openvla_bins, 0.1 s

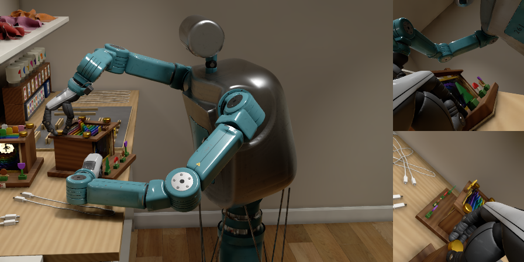R -422 1 1635, 0 96 29, -100 1 -4, 14, tips 13 33 123, 24 59 124, 7 66 125. L -299 133 1627, 0 38 93, 0 93 -38, 0, tips 21 -44 81, 17 -51 125, 6 -44 75. Base. Camera 638, 1 -96 -30

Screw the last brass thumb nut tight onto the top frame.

128 128 127 127 153 136 2 129 130 127 128 127 128 128 126 127 128 128 128 128 128 128 0 128 128 128 128 128 128 128 128 128 128 128 128
